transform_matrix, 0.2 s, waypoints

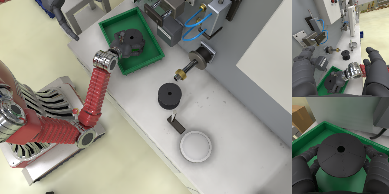R 647 -94 57, 74 35 -57, 42 -91 -1, 89, tips 19 -53 145, 18 51 147, -18 51 147, -18 -47 147. L 489 -111 390, 41 -87 -27, -90 -34 -26, 126, tips 18 74 147, 18 -74 147, -18 -74 147, -18 74 147. Camera 381 -632 1057, 15 26 -95, 81 -59 -4
right matrix: 0.517 0.424 0.744 0.647 0.234 -0.905 0.354 -0.094 0.823 -0.009 -0.567 0.057; gripper: 0.089; thumb: 0.019 -0.053 0.145; index: 0.018 0.051 0.147; middle: -0.018 0.051 0.147; ring: -0.018 -0.047 0.147
left matrix: -0.130 -0.904 0.407 0.489 -0.351 -0.342 -0.872 -0.111 0.927 -0.256 -0.273 0.390; gripper: 0.126; thumb: 0.018 0.074 0.147; index: 0.018 -0.074 0.147; middle: -0.018 -0.074 0.147; ring: -0.018 0.074 0.147

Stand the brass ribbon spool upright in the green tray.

right matrix: 0.518 0.424 0.743 0.647 0.237 -0.906 0.352 -0.095 0.822 -0.006 -0.570 0.054; gripper: 0.102; thumb: 0.019 -0.062 0.146; index: 0.018 0.059 0.147; middle: -0.018 0.060 0.146; ring: -0.018 -0.058 0.147
left matrix: -0.132 -0.904 0.407 0.489 -0.351 -0.342 -0.872 -0.111 0.927 -0.258 -0.272 0.390
